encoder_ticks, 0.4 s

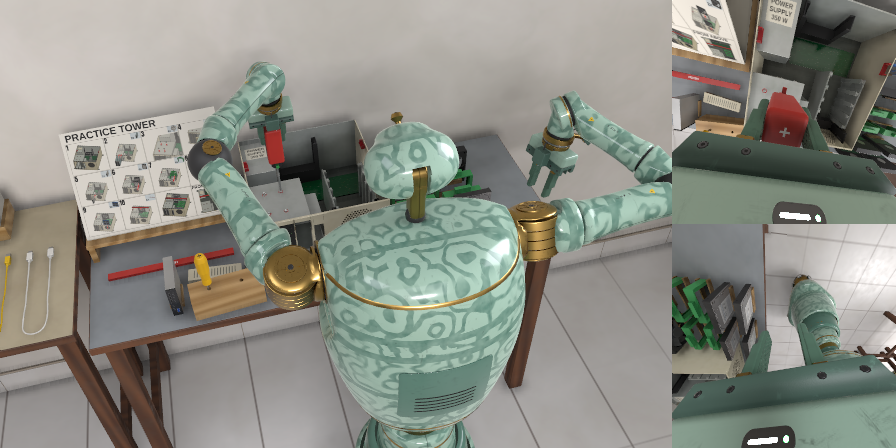R joints 72 92 -53 123 -111 118 64, 322 -389 1081, -6 20 -98, -94 -33 -1, 38. L joints 116 27 -106 67 130 -97 69, 628 210 1127, 22 1 -98, 3 -100 0, 42. Torso joints 345. Base. Camera -829 280 2238, 70 -10 -70, -20 -98 -6
2862,3099,1440,3451,786,3388,2777,38,3373,2358,839,2805,3532,940,2830,42,345,0,0,2048

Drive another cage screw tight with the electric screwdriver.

2862,3096,1440,3449,784,3391,2777,38,3366,2356,838,2800,3534,941,2826,31,345,0,0,2048
